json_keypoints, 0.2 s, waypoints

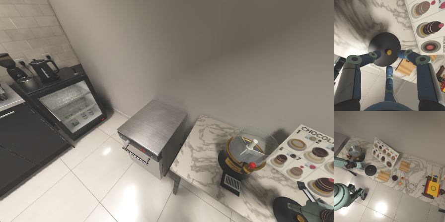R 374 -190 155, 41 -24 -88, 9 -95 30, 43, tips 0 -30 147, 26 15 147, -25 15 147. Base. Camera 44 253 744, 63 38 -68, 52 -86 0
{"arm": {"points": [324.8, -161.7, 260.9, 371.5, -160.5, 146.0, 376.9, -220.3, 164.8], "thumb": [0.0, -29.6, 146.7], "index": [25.7, 14.8, 146.7], "middle": [-25.1, 14.5, 147.0]}, "base": [0.0, 0.0, 0.000]}

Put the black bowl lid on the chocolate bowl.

{"arm": {"points": [321.5, -186.7, 214.8, 373.7, -189.7, 102.3, 368.6, -250.3, 119.2], "thumb": [0.0, -30.0, 146.6], "index": [25.8, 14.8, 146.6], "middle": [-25.2, 14.6, 147.0]}}
